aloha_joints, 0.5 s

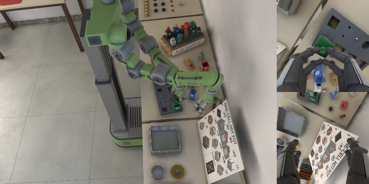R joints 30 25 68 25 109 161 53, 537 -463 332, 0 0 -100, 90 44 0, 126, tips 18 -74 147, 18 74 147, -18 74 147, -18 -74 147. L joints -55 28 38 22 35 -108 37, 395 -258 107, -1 0 -100, -60 80 1, 12, tips 18 14 146, 18 -14 146, -18 -7 143, -18 6 143. Torso joints 800. Base. Camera 268 -1223 1612, -8 57 -82, 99 -2 -11
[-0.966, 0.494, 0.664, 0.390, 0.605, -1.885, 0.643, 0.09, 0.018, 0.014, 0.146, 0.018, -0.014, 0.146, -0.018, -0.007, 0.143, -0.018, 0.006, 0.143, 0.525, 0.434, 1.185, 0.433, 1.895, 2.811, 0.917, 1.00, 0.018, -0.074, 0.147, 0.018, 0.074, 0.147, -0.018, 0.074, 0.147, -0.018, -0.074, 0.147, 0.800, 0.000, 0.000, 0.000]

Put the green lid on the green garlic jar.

[-0.965, 0.497, 0.639, 0.393, 0.591, -1.853, 0.625, 0.00, 0.018, 0.005, 0.143, 0.018, -0.002, 0.141, -0.018, -0.002, 0.141, -0.018, 0.001, 0.141, 0.525, 0.435, 1.184, 0.432, 1.895, 2.811, 0.917, 1.00, 0.018, -0.074, 0.147, 0.018, 0.074, 0.147, -0.018, 0.074, 0.147, -0.018, -0.074, 0.147, 0.800, 0.000, 0.000, 0.000]
